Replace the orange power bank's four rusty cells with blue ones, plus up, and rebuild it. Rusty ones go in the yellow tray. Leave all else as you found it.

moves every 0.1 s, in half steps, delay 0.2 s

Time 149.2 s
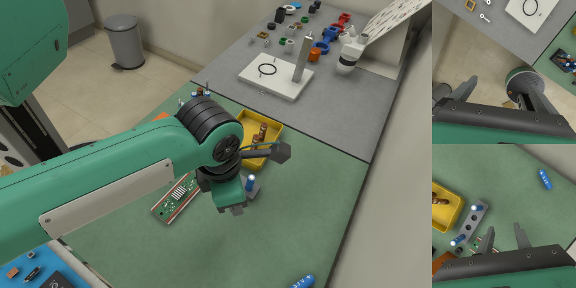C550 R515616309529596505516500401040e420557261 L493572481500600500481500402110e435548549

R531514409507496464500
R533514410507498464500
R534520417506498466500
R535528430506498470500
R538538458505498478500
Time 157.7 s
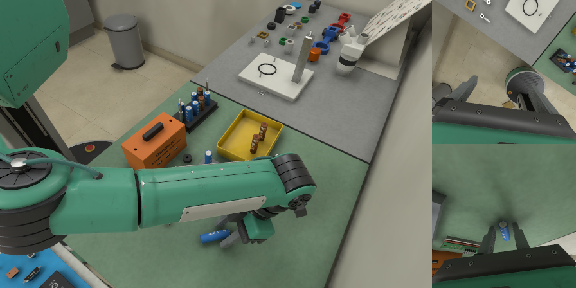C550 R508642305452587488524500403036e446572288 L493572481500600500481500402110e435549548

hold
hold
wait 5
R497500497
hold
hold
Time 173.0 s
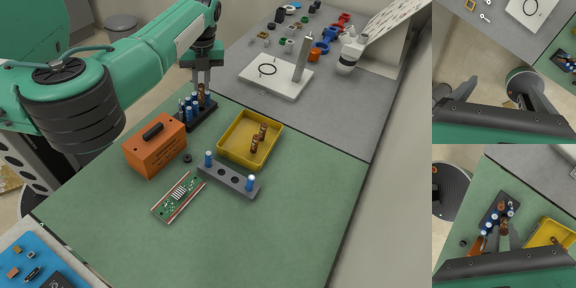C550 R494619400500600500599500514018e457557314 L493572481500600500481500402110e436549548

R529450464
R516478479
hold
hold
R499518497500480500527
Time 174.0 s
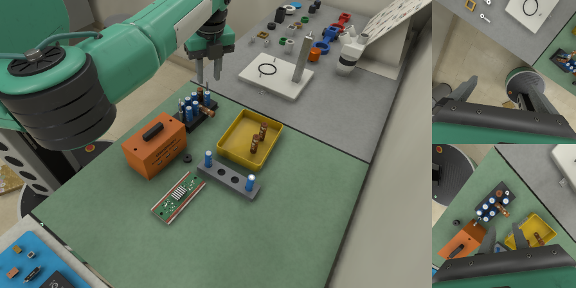C550 R499610394500600500590501543034e456554311 L493572481500600500481500402110e436549548

R500548496500462500500
R499540497501474498500
R499522497500486500500
R498504499
hold
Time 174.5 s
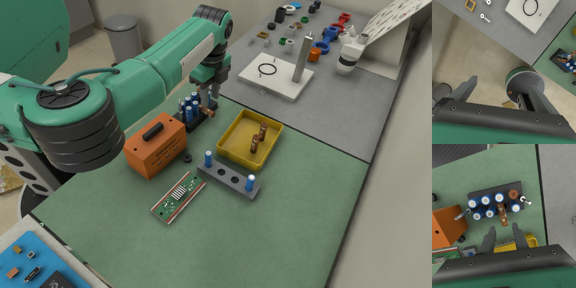C550 R500626393500600500562500579034e457564311 L493572481500600500481500402110e436549548

hold
R494516499
R490532502501502498500
R492536503
R496532500
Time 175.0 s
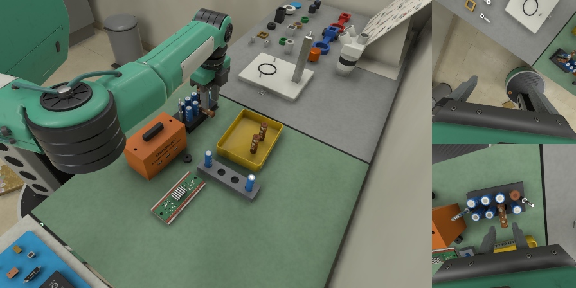C550 R500628394499600500560500580034e457565311 L493572481500600500481500402110e436549548

R498530499
R498526499
R496514498
R496504498
hold
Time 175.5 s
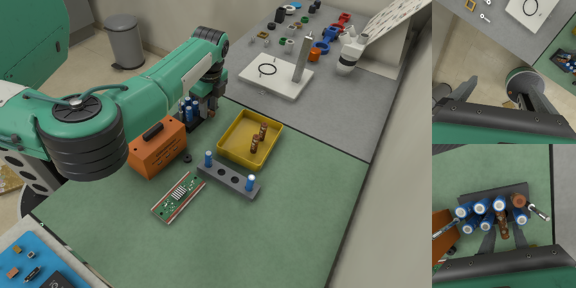C550 R499638394500600500561500579034e457570311 L493572481500600500481500402110e436549548

R498498499500500500474
hold
hold
hold
hold
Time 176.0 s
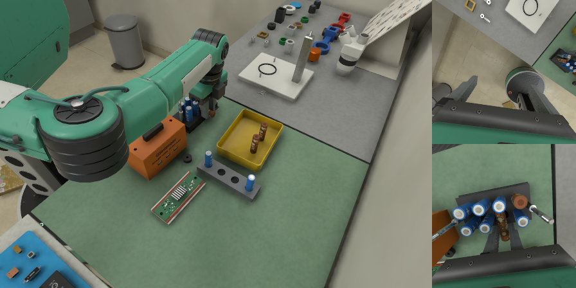C550 R499638394500600500561500579017e457571311 L493572481500600500481500402110e436549548

hold
R502476496
R502452494
R505438493
R507438490500506500500
R513446480500520500500
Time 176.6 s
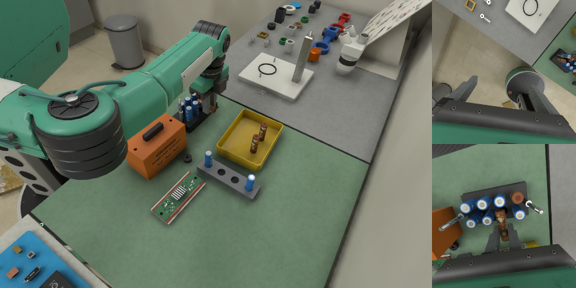C550 R500633394500600500561500579017e457568311 L493572481500600500481500402110e436549548

R519462471500536500500
R523480462500552500500
R525492457500562500500e494488484
R529500454500566500500e494494484
R528502455499566497500
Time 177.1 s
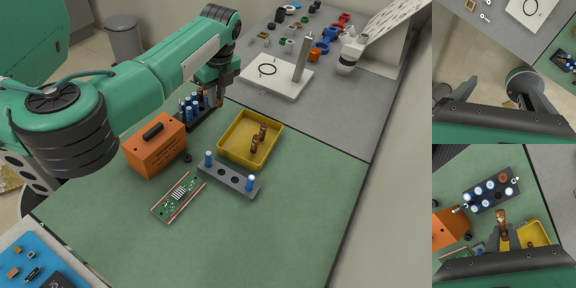C550 R504622388500600500579500561017e455562308 L493572481500600500481500402110e436549548

R526504455499568497500
R527504453500568500500
R527504453500568500500
R526506455500566500500
R524512460500560500500
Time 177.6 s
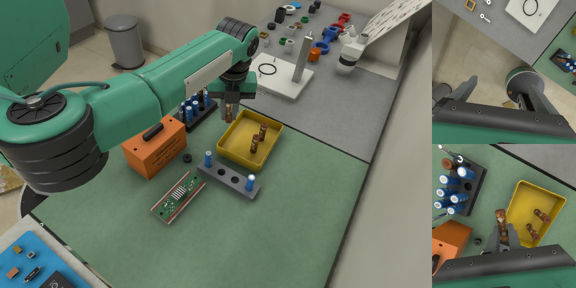C550 R513623374500600500600500494017e453561302 L493572481500600500481500402110e436549548

R520524465498552499500
R512544477499534497500
R505560489501516498500
R500560496500506500500
R498552499
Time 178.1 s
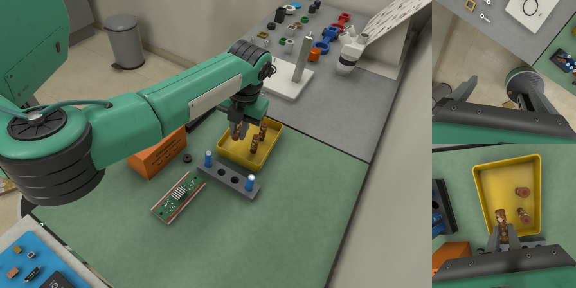C550 R519631365501600500587499450017e452565300 L493572481500600500481500402110e436549548

R498538499
R496524498
R496510498
R498502499
R498500499
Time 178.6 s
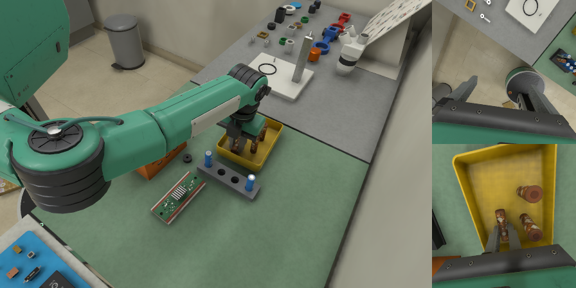C550 R519643365500600500586500449017e453572301 L493572481500600500481500402110e436549548

hold
R498500499500500500510
hold
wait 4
R496496498
R498478499
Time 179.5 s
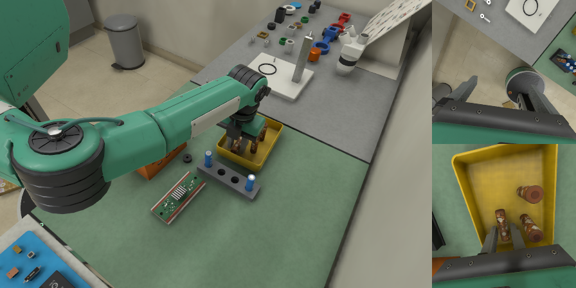C550 R519643365500600500586500449027e453572301 L493572481500600500481500402110e436549548

R498456499
R497436497
R493426495500496500500
R485430489500486500500
R475438478500476500500
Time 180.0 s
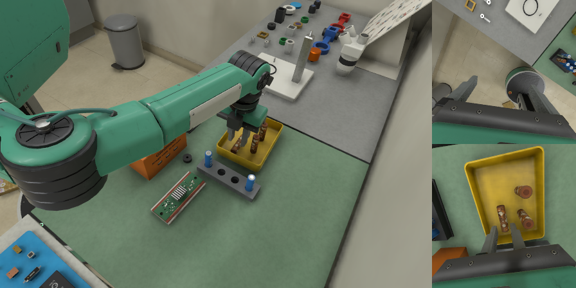C550 R519633365500600500586500449027e452568300 L493572481500600500481500402110e436549548

R458456462502460501500e474472454
R446472455502448501500e465480441
R439490450500444500500e463496440
R440504452500444500500
R453506462499454502500
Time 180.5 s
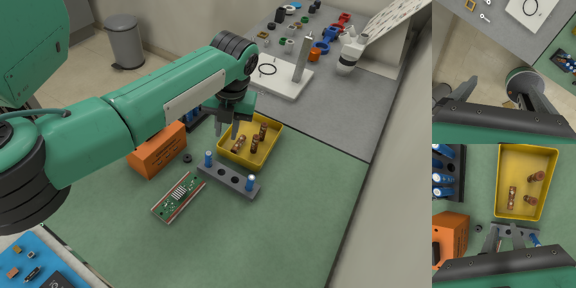C550 R509620356501600500598499482027e446559289 L493572481500600500481500402110e436549548

R468504473499468502500
R484502487500484500500
hold
hold
R498518499
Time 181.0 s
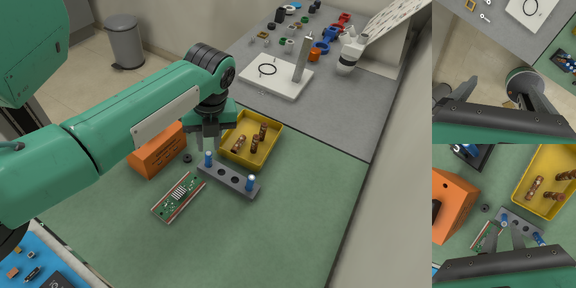C550 R500622349501600500599499514027e439560278 L493572481500600500481500402110e436549548

R498536499
R498540499501500503500
R498534499
R496522498
hold
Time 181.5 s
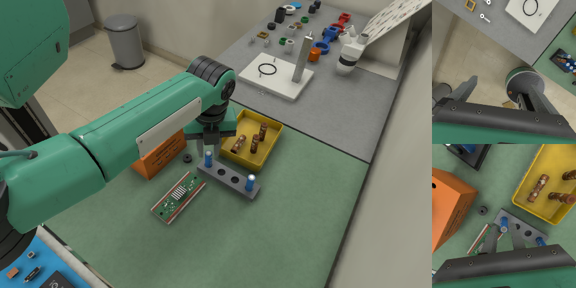C550 R500629349499600500599501514027e439564279 L493572481500600500481500402110e436549548

hold
R498498499501500498482
hold
hold
hold
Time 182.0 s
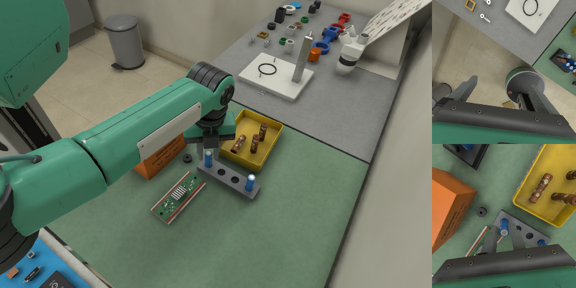C550 R500631349500600500599500514027e439565278 L493572481500600500481500402110e436549548

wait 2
R498474499
R497450501
R497432512
R495426526
R492436553
